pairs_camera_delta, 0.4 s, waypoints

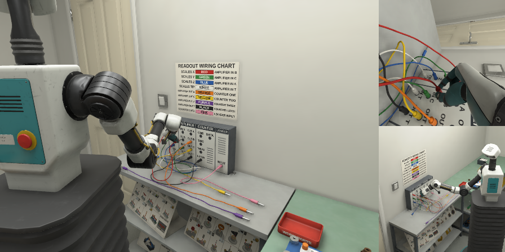R -80 86 1314, 44 55 71, -79 -15 60, 1, tips 14 35 125, 16 58 126, 7 45 63, -10 43 56, -22 42 51. Base. Camera 595, -2 -96 -28

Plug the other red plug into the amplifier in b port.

position x=+3 y=+3 z=+2 rotation rx=+0.0 ry=-0.3 rz=+0.1 grip=-1 thumb thumb_x=+1 thumb_y=+11 thumb_z=-4 index index_x=+2 index_y=-12 index_z=-5 middle middle_x=+0 middle_y=+0 middle_z=+0 ring ring_x=+0 ring_y=+0 ring_z=+0 little little_x=+1 little_y=-1 little_z=+1 | base forward=+0 left=+0 turn_left=+0.0
